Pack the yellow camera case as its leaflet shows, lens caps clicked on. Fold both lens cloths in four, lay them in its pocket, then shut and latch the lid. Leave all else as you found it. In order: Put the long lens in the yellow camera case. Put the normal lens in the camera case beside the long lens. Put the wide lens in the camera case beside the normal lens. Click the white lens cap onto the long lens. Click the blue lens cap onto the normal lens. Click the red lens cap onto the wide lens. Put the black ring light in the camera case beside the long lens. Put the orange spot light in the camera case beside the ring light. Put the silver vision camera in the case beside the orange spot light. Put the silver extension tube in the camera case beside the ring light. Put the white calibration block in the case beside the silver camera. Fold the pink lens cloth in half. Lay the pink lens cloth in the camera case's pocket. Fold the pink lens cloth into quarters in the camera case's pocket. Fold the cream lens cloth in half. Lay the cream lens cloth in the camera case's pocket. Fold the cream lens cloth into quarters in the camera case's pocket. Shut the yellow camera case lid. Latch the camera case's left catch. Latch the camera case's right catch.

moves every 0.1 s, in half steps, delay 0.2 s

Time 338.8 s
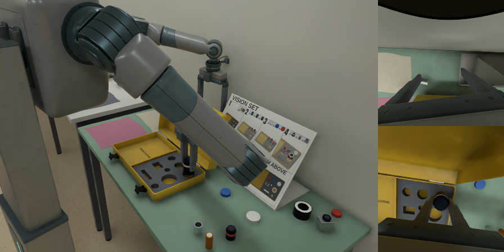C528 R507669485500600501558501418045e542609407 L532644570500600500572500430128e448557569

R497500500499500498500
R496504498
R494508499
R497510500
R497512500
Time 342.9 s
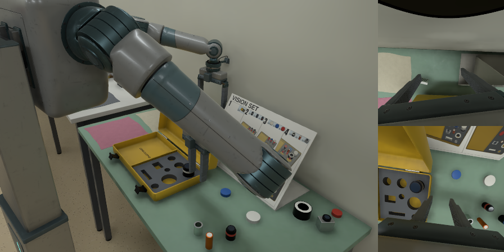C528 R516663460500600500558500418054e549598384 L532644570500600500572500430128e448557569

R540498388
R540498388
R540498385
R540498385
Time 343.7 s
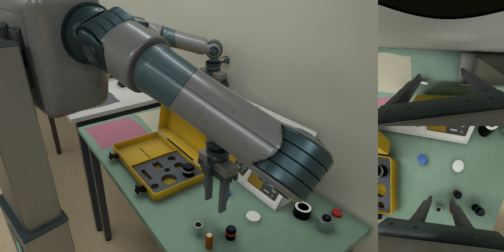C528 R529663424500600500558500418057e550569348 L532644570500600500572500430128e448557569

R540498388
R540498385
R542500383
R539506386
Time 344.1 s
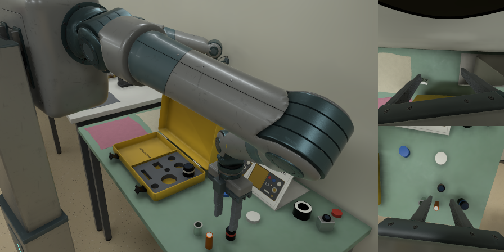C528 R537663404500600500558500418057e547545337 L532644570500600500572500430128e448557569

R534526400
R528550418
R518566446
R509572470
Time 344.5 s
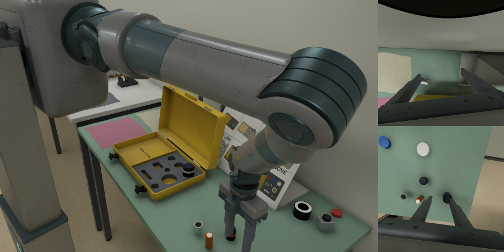C528 R542666390500600500558501418057e545535334 L532644570500600500572500430128e448557569

R503562487
R499546496
R496526498
hold
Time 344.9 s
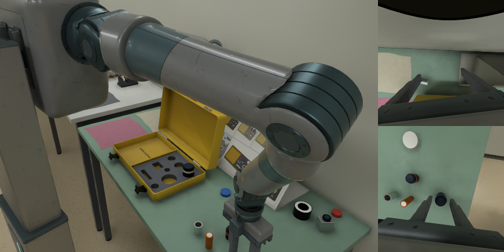C528 R545677385500600500558501418057e546541334 L532644570500600500572500430128e448557569

hold
hold
hold
R497498500499500498460
R497498500499500498460
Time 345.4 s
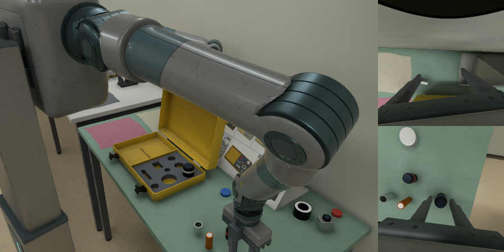C528 R544679385500600500558500418057e546543334 L532644570500600500572500430128e448557569

R497498500500500500460
R497498500500502500490
R497498500500502500490
R497498500500500500490
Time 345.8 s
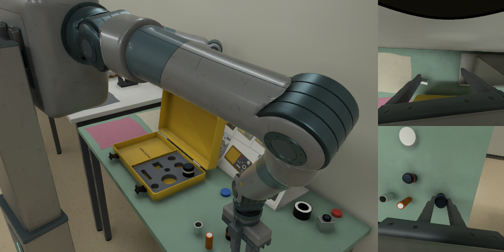C528 R544679385500600500558500418037e546543334 L532644570500600500572500430128e448557569

hold
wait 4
R497490500
R498478501
R498456501
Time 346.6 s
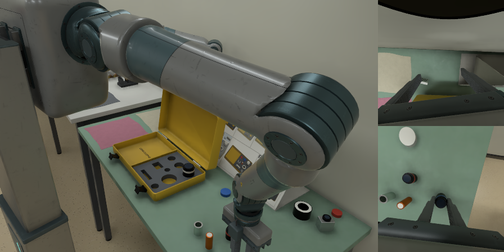C528 R544679385500600500558500418037e546543334 L532644570500600500572500430128e448557569

R497436503
R492414509
R488404523
R476418550
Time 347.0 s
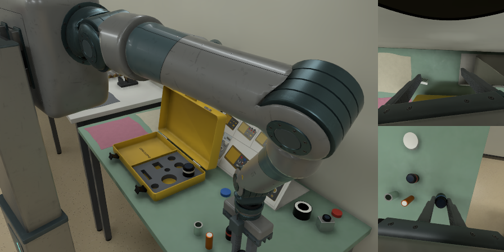C528 R544671385500600500558500418037e545535334 L532644570500600500572500430128e448557569

R465442577
R456468595
R452484606502500499500
R452492609
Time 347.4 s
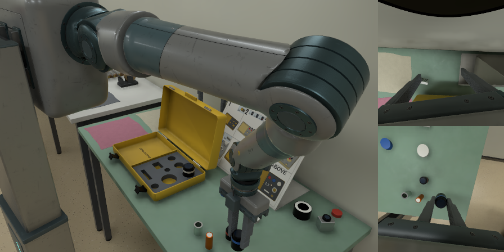C528 R540660395500600500558500418037e546534334 L532644570500600500572500430128e448557569

R452494612
R450496613
R450496616
R448496614e515632575
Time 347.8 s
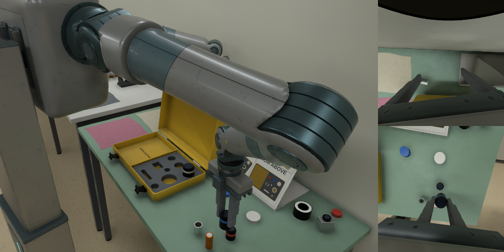C528 R534660409500600500558500418037e547546337 L532644570500600500572500430128e448557569

R450496613
R451496614500500500500
R448496614
R448496614
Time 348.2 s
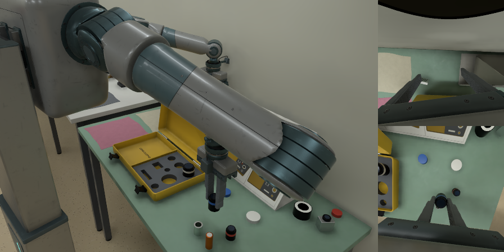C528 R526659429500600500557500418037e550571350 L532644570500600500572500430128e448557569

R450496613
R450496613
R452496612
R450496613
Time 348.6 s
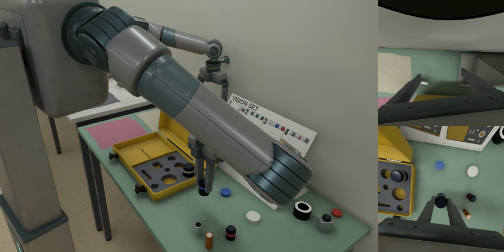C528 R520659445500600500557500418037e550585363 L532644570500600500572500430128e448557569

R448496614
R448496614
R448496614e494536642
R450494613e500518642
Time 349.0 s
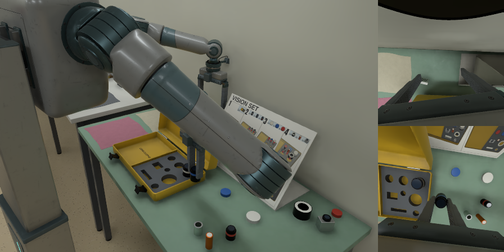C528 R512659462500600500557500418037e549598383 L532644570500600500572500430128e448557569

R452494612e507498644
R452496612e507486644
R452498612e501482641
R452508606e489492625
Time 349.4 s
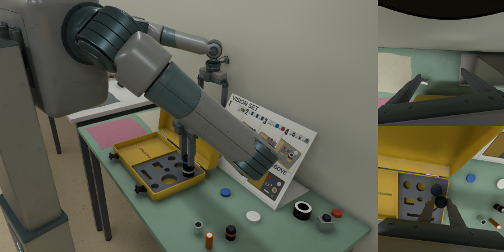C528 R504659482501600500557500418037e548603411 L532644570500600500572500430128e448557569

R458522594
R469542564
R482556535
R491554515
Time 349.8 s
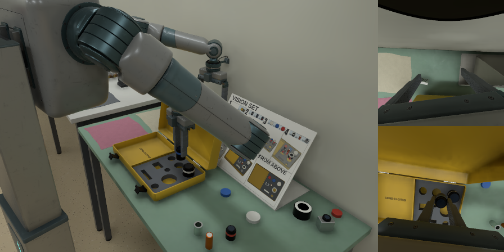C528 R498662497500600500557499418037e545603428 L532644570500600500572500430128e448557569

R497544503
hold
R499512498
hold
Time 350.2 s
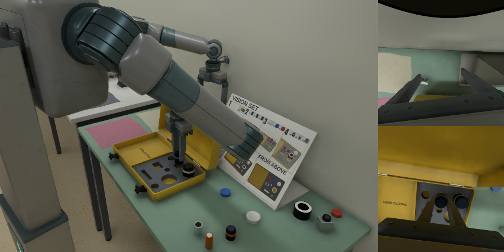C528 R497670499500600500557500418037e543605428 L532644570500600500572500430128e448557569

hold
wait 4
R499500498
hold
hold
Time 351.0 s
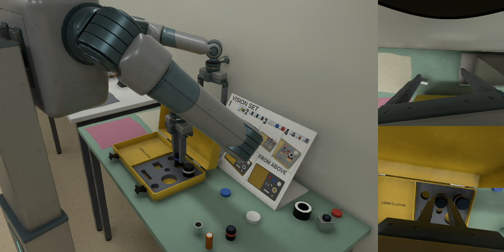C528 R497670499500600500557500418037e543605428 L532644570500600500572500430128e448557569

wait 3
R496500498
R496504498
R496508498
R497510500
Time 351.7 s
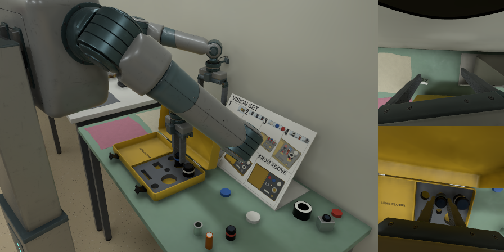C528 R497671499500600500557500418037e543605428 L532644570500600500572500430128e448557569

R497510500
R497510500
R499512498
R499512498
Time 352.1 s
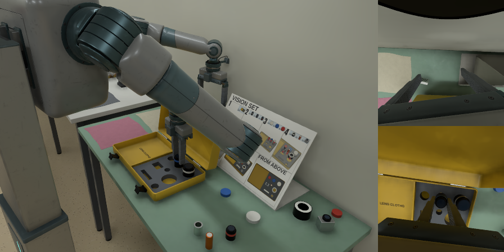C528 R497672499500600500557500418037e542606428 L532644570500600500572500430128e448557569

R499512498
R500512500
R497512500
R497512500
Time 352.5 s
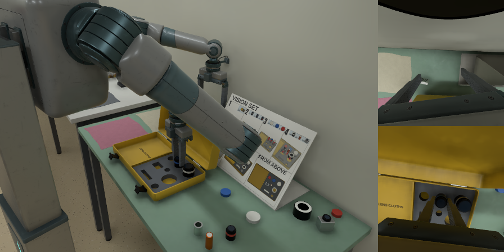C528 R497675499500600500557500418037e542607427 L532644570500600500572500430128e448557569

R497512500
R499510498
hold
R499498498
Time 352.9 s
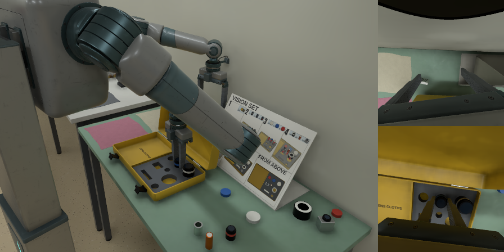C528 R497677499500600500557500418037e541607427 L532644570500600500572500430128e448557569

hold
hold
hold
hold
hold
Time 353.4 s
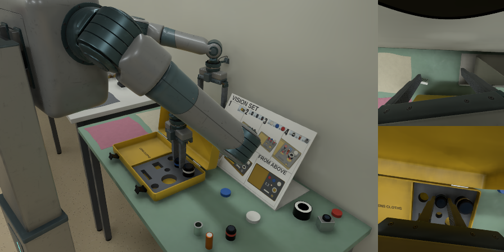C528 R497677499500600500557500418037e542607427 L532644570500600500572500430128e448557569

R497498500500500500510
R497498500500500500508
hold
hold
hold
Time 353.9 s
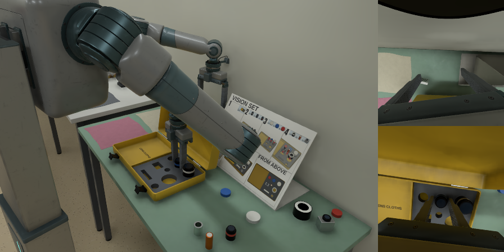C528 R497677499500600500557500418045e541607427 L532644570500600500572500430128e448557569

hold
R499490498
R499478498
R499456498
R499438496
R507426484497500500500
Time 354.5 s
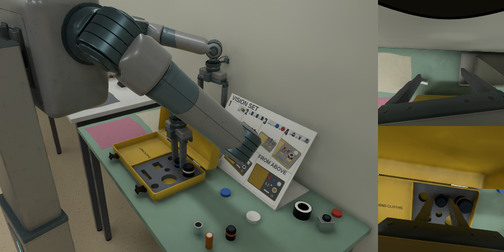C528 R497675499500600500557500418045e542607427 L532644570500600500572500430128e448557569

R517424463
R531444436
R543466413500498500503
R552486399
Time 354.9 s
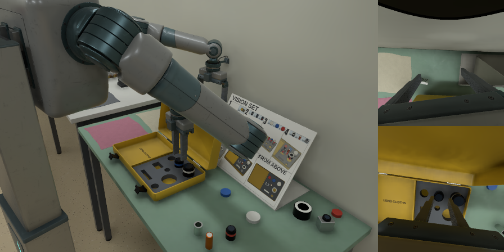C528 R499663495500600500558500418045e547602425 L532644570500600500572500430128e448557569

R554496392e535470381
R554500389e528466379
R552502390e526462376
R552502390e523454376
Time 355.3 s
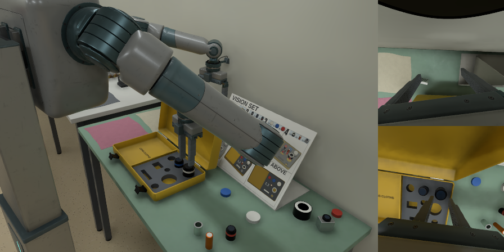C528 R506662481500600500558500419048e552598413 L532644570500600500572500430128e448557569

R552500390
R554500389
R554500389
R554500389
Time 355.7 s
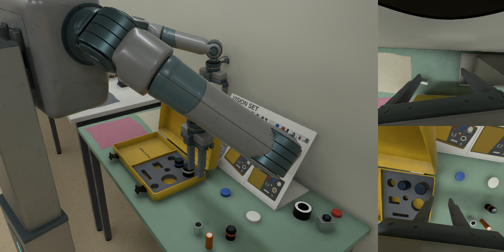C528 R515662464500600500558500419048e556592392 L532644570500600500572500430128e448557569

R554500389497500500503
R555500391
R554500392
R554500392
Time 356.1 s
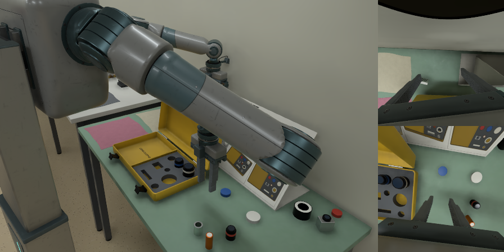C528 R525663445500600499558500419051e557578368 L532644570500600500572500430128e448557569

R554500389
R554502389
R554508392
R545530407
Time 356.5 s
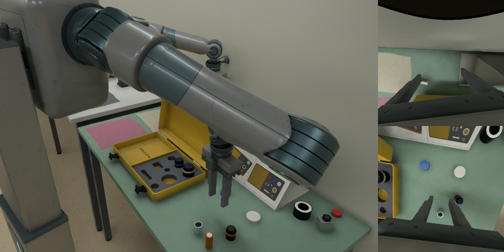C528 R533663430500600499558499419051e555568356 L532644570500600500572500430128e448557569

R537552426
R521570452
R510574474
R502562490
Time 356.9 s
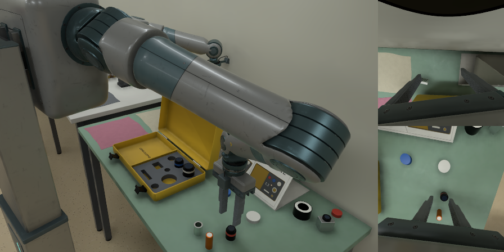C528 R540670415500600499558499419051e551557345 L532644570500600500572500430128e448557569

R499546496
R499526498
hold
R497504500
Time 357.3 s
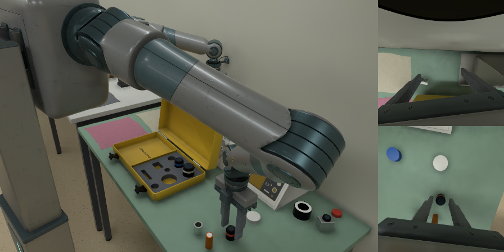C528 R541679414500600499558499419051e551561346 L532644570500600500572500430128e448557569

hold
hold
hold
R497498500502500499460
R497498500502500499460
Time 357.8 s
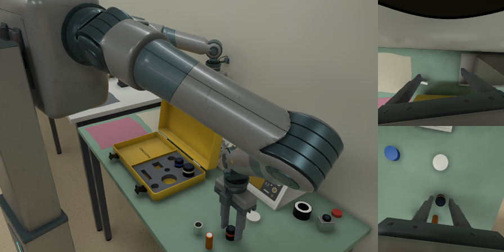C528 R541680414500600499558499419051e551562346 L532644570500600500572500430128e448557569

R497498500500500500469
hold
hold
hold
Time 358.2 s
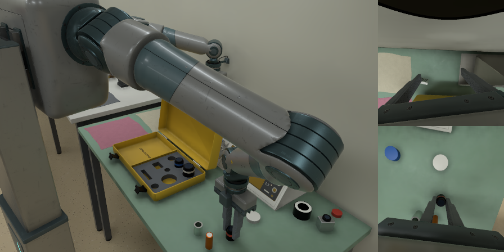C528 R541680414500600499558499419031e551562346 L532644570500600500572500430128e448557569

R497488500
R497476500
R497456500
R496438501502502499500
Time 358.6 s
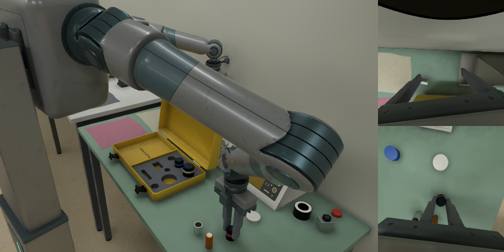C528 R541679414500600499558499419031e551562346 L532644570500600500572500430128e448557569

R494416505
R492404512
R479410538
R464428560
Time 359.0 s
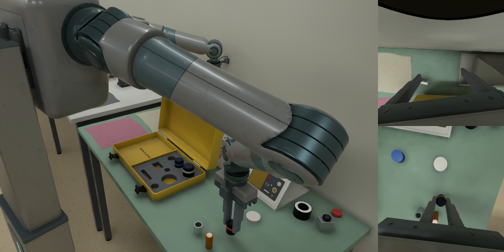C528 R541671414500600500558499418031e551557344 L532644570500600500572500430128e448557569

R453456585
R445478597e528576575
R442490604
R439496606
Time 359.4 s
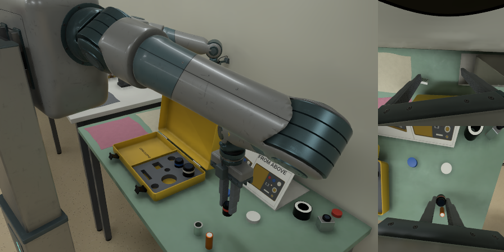C528 R536659423500600500557500418031e553560349 L532644570500600500572500430128e448557569

R439498606
R439498606501500502500
R439498606
R439498606
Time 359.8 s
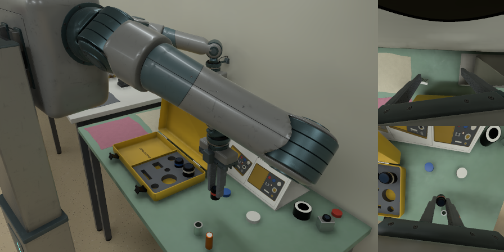C528 R528659438500600500557500418031e556570360 L532644570500600500572500430128e448557569

R439498606
R439498606
R439498606
R439498606
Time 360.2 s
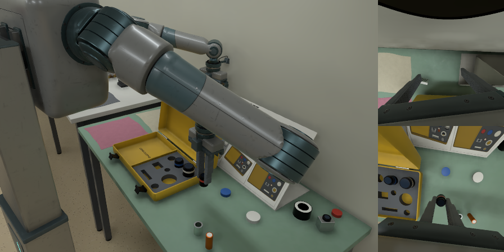C528 R518659456500600500557500418031e557586383 L532644570500600500572500430128e448557569

R438498607
R439498606
R439498606
R439496606502500499500
